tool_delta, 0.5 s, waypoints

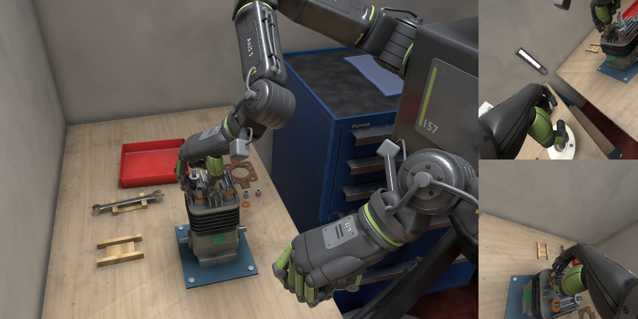R -75 502 620, -8 100 3, -96 -9 26, 18, tips 15 30 125, 23 63 125, 6 63 125, -10 41 63, -22 40 56. L 100 473 369, 0 100 0, 100 0 -1, 18, tips 17 -23 106, 17 -70 108, 6 -44 74, -10 -40 66, -21 -39 60. Base. Camera 706, 0 57 82, 100 0 0

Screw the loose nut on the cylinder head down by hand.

R499500501511504393499t500499499i500499500m500500500r500499503l501500504 L500500501500500500501t500501500i500500500m500500499l500500500 B500500500
